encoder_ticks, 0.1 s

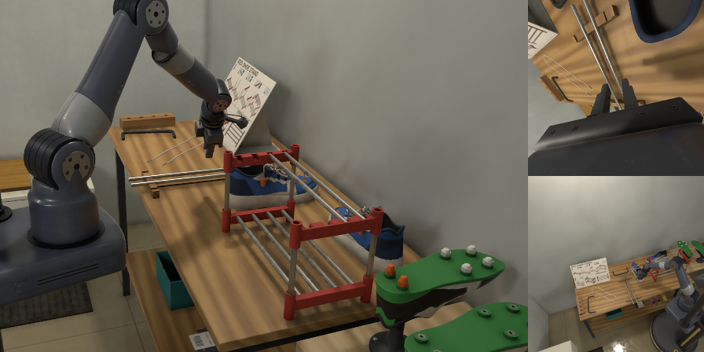R joints -14 43 85 38 40 7, 558 219 148, 18 45 -87, -29 -82 -48, 23. Torso joints 517. Base. Camera -290 -1157 765, 56 73 -39, 80 -59 5
1884,2542,3018,2480,2498,2127,23,517,0,0,2048

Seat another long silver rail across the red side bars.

1867,2587,2983,2505,2518,2074,23,517,0,0,2048
